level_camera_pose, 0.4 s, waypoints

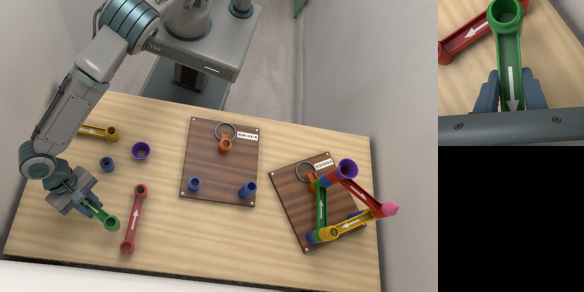R -181 923 166, 41 86 -30, -59 0 -81, 25. Base. Camera 1769, 16 92 37, 99 -17 0
R455731292541586470441500419025 B500500500

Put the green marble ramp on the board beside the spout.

R473728296524586456412500452016
